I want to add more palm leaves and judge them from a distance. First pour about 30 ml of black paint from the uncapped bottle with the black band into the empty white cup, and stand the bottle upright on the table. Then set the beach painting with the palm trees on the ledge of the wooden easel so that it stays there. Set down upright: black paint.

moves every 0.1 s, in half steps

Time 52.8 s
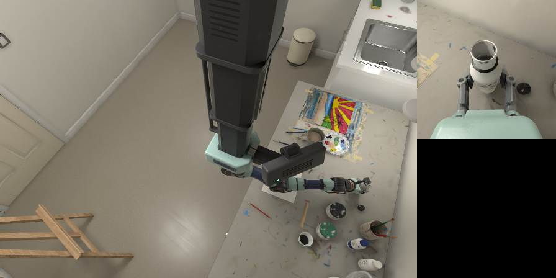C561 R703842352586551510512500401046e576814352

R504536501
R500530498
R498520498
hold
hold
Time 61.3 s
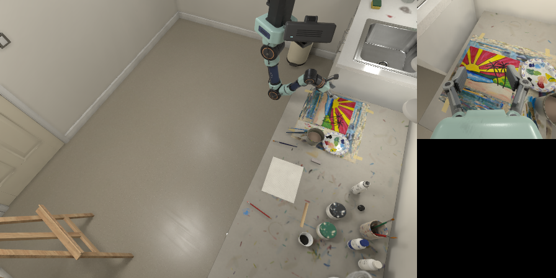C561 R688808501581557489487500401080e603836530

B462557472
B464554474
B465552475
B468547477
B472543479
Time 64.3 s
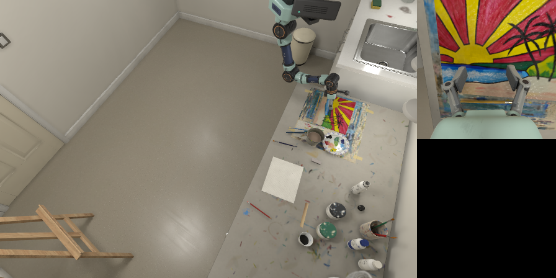C561 R704857511532594488462500407080e635832567

R500518500
R500506500
hold
hold
hold
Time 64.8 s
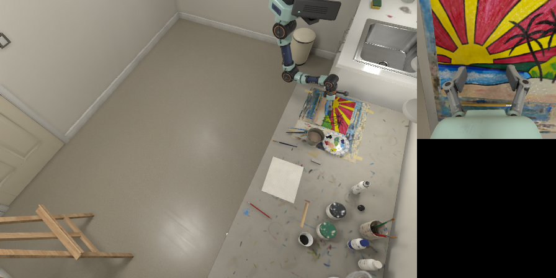C561 R704859511532594487462500407080e634833567

R500502500
R500504500
R500506500
R500506500
R500506500
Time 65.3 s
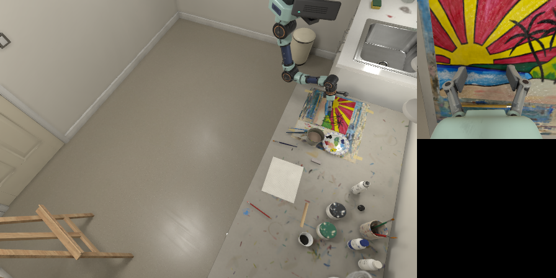C561 R704860511532594487462500407080e634833568

R500506502
R504508511500496500500
R508508524500492500500
R509508536500490500500
R512506543502488500500
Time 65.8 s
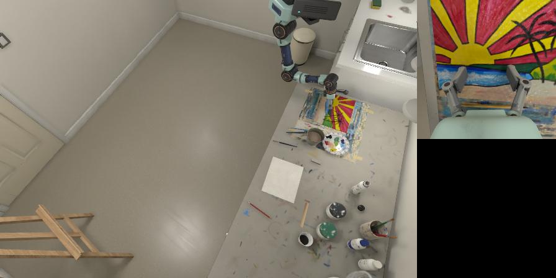C561 R705860516532594488467499406080e633834570

R513506545502488500500
R513506545502488500500
R513506545502486500500
R513506545502486500500
R513506545502486500500
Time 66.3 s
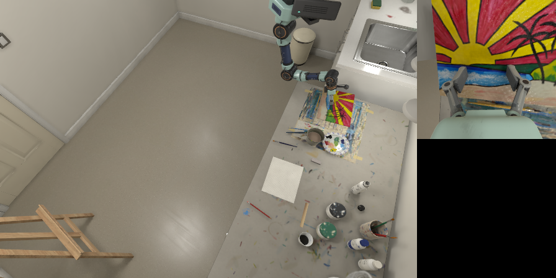C561 R709860526533594491477499403080e633835573

R513506545502486500500
R512506543502488500500
R512506541502488498500
R509506534502490498500
R507506526502492500500
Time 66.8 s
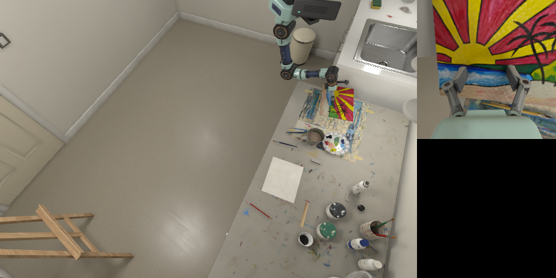C561 R712860535534594494486499401080e632835576

hold
hold
hold
R500484502502498500506
R499468504500496500490
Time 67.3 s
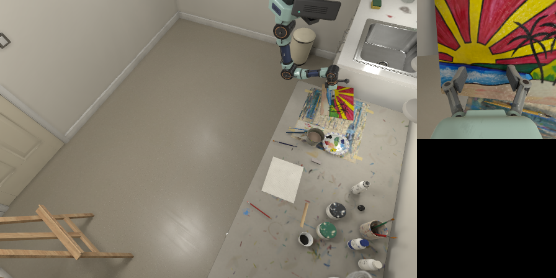C561 R712858537534594495488500401083e633835576

R492458509488488498460
R480458518476476497500
R470468527464464499500
R468478530458458498500
R465486532456456497500
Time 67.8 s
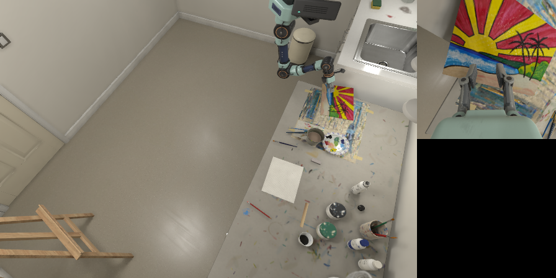C561 R706849542539590480515472405040e627837582

R463488531454456497500
R465486532454456497500
R467486532456456497500
R468486530456456497500
R468486530455456499485
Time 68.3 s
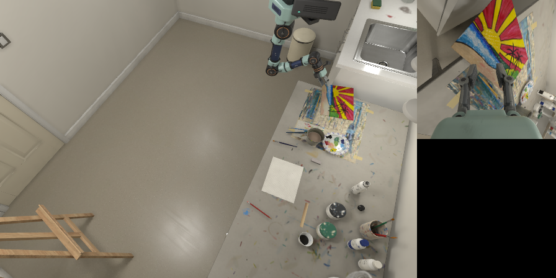C561 R697845551553576463547437438040e606840592

R469490531454456505500
R478494528456460514500
R493500523458468526500
R505508517460476539500
R511510514463480544500
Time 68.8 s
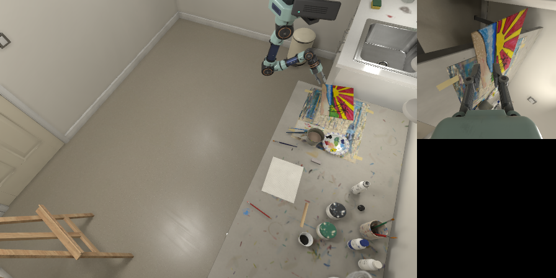C561 R693845557552571453572434479025e596839593

R511512514462482548500
R509512514462484550500
R511512514462484550500
R512510513464484548500
R510510512462484548500
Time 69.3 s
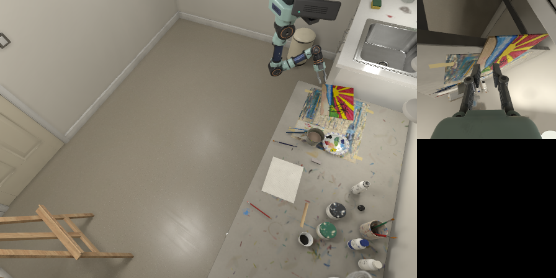C561 R696848561527568432596474512025e610840591

R512510513462484548500
R511510514462484548500
R511508514462484548500
R511508514462484548500
R512510513464482548500
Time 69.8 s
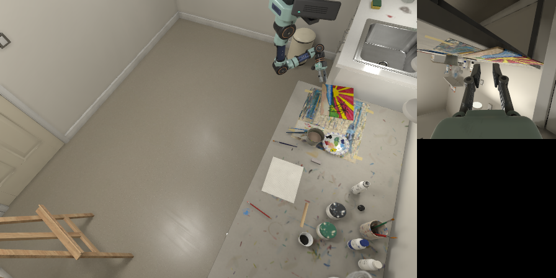C561 R699850564513551415594520527025e620839594

R512510513464482546500
R512510513462484548500
R513508515462484548500
R515508515462482548500
R513508515462482546500
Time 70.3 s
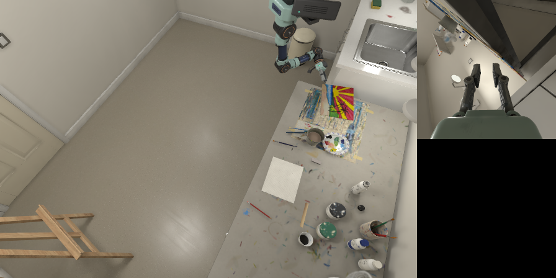C561 R703853568511521403568570523025e625838597

R511508514462484546500
R513510515462484548500
R516510513464482548500
R515508515464482548500
R513508515464484546500
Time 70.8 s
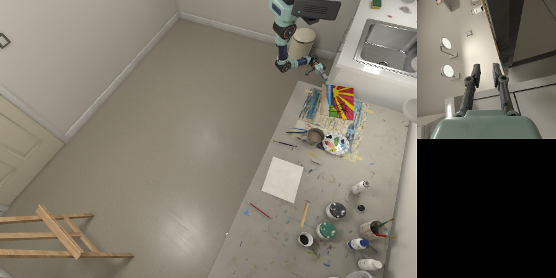C561 R707855572523494403528596501025e626838598

R516512513467484544500
R521522506482486537500
R525532497500490529500
R524534492515494519500
R520528492518498512500
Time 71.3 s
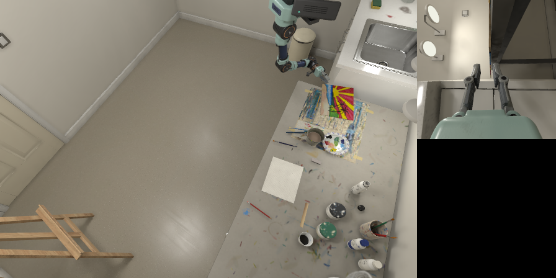C561 R712862572534497406501600497025e626838598

R511516496511498504500
hold
R498500500502500500500
hold
hold
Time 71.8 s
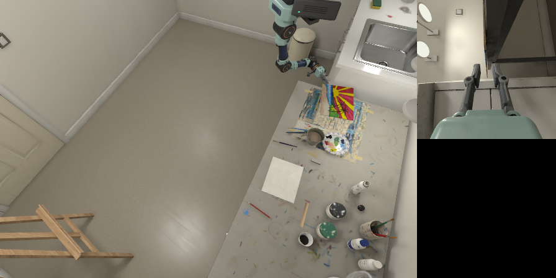C561 R713863572534501406500600501025e627838598

hold
R505500485
R510500471
R514498462
R514498460
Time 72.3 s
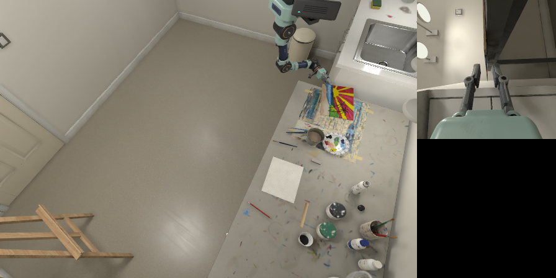C561 R715863566534501406500600501025e627838597

R514500458498500500500
R516500458
R514498462
R510498469
R505500485
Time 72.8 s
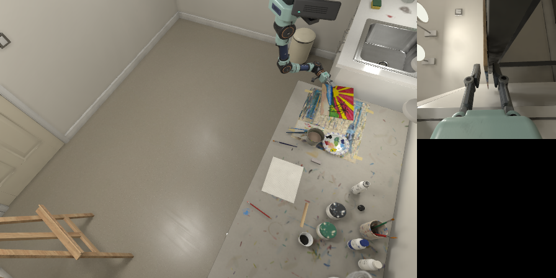C561 R719863556534500406500600500025e628837595

hold
hold
hold
R498500500500502500475
hold
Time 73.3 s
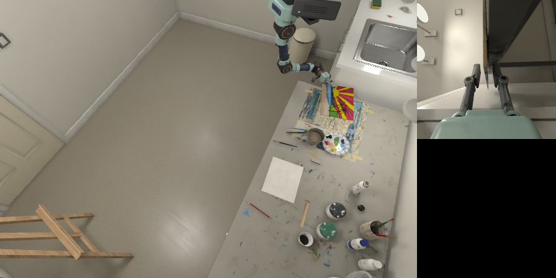C561 R719863556534500406500600500025e629837595

hold
hold
hold
hold
hold
